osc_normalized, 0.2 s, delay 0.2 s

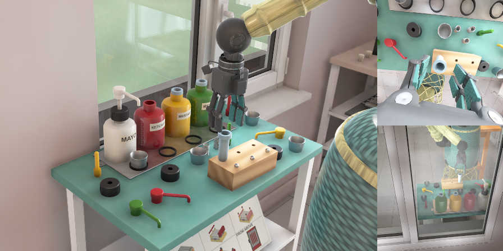R 578 -22 179, 1 0 -100, 0 -100 0, 58. Camera -298 719 751, 72 -51 -46, -56 -83 5

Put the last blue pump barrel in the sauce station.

[-0.002, 0.002, -0.020, 0.000, 0.000, 0.000, 0.08]
